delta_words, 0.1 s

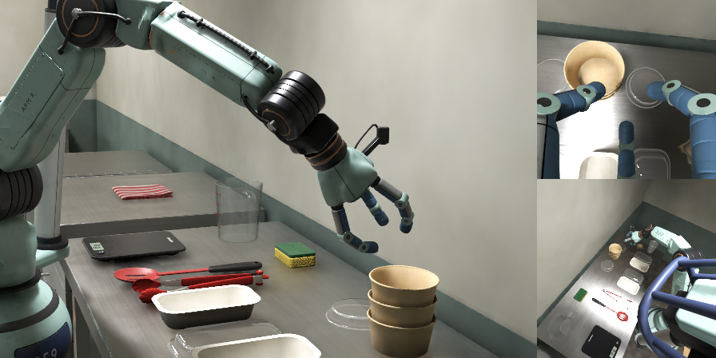R 185 303 1118, 60 77 23, 5 25 -97, 50, tips 0 -33 147, 28 16 147, -29 16 146. Camera 532, 0 20 98, 100 -2 0

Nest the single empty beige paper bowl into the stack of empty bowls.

done
